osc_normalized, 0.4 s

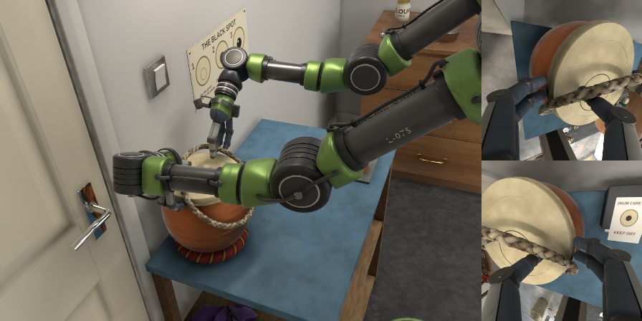R 711 -24 984, 8 32 -94, 11 -94 -31, 38, tips 0 -30 145, 12 25 147, -12 25 147. L 712 163 981, 5 -41 -91, -3 -91 41, 46, tips 0 32 146, 12 -31 147, -12 -31 147. Base. Camera 166 861 1684, 39 -72 -58, -90 -42 -8

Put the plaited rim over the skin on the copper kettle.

[0.007, 0.014, 0.039, -0.297, -0.267, 0.223, 0.66, 0.000, 0.040, 0.000, 0.000, -0.004, -0.001, 0.000, -0.015, -0.001, 0.000, 0.000, 0.000, 0.000, 0.000, 0.000, 0.28, 0.000, 0.000, 0.000, 0.000, 0.000, 0.000, 0.000, 0.000, 0.000, 0.000, 0.000, 0.000]
